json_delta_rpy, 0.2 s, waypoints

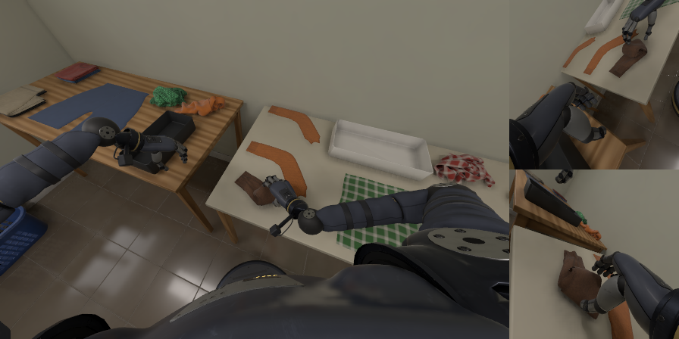R 409 -140 858, 43 13 -89, 86 25 45, 66, tips 15 6 125, 21 87 125, 4 87 126, -12 87 121, -27 87 110. L 541 190 977, -1 0 -100, -39 92 0, 50, tips 15 -14 124, 21 -79 126, 4 -79 125, -13 -79 122, -28 -82 109. Base. Head -12 55. Camera 120 -15 1468, 56 -12 -82, -21 -98 0

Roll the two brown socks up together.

{"right": {"position": {"x": -0.7, "y": 0.7, "z": -22.6}, "rotation": {"roll": 0.6, "pitch": -2.1, "yaw": -0.5}, "grip": 0.70, "thumb": {"thumb_x": 0.0, "thumb_y": -0.5, "thumb_z": 0.0}, "index": {"index_x": 0.0, "index_y": 1.0, "index_z": 0.0}, "middle": {"middle_x": 0.0, "middle_y": 0.3, "middle_z": 0.0}, "ring": {"ring_x": -0.1, "ring_y": 0.2, "ring_z": 0.0}, "little": {"little_x": -0.7, "little_y": 3.3, "little_z": -1.4}}, "left": {"position": {"x": 0.1, "y": 0.4, "z": -0.2}, "rotation": {"roll": 0.0, "pitch": 0.0, "yaw": 0.9}, "grip": 0.53, "thumb": {"thumb_x": -0.1, "thumb_y": 0.0, "thumb_z": 0.0}, "index": {"index_x": 0.0, "index_y": -0.2, "index_z": 0.0}, "middle": {"middle_x": 0.0, "middle_y": 0.1, "middle_z": 0.0}, "little": {"little_x": 0.0, "little_y": -0.2, "little_z": 0.0}}}
